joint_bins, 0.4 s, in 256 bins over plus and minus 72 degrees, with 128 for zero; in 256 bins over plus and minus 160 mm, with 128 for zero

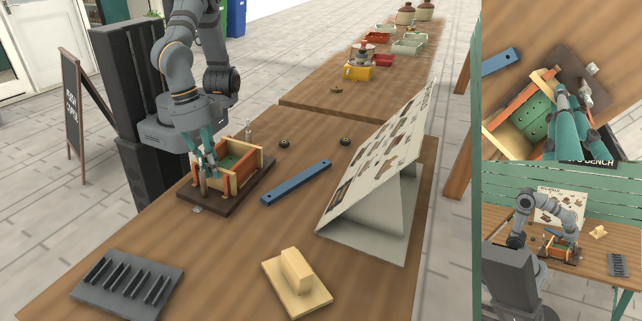R joints -45 119 13 113 3 60 -102, 334 -184 79, 27 0 -96, 0 -100 0, 19. Torso joints 672. Base. Camera 745 -683 546, -45 69 -56, 85 52 -4

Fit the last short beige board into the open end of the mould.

128 128 128 128 128 127 128 58 128 128 128 128
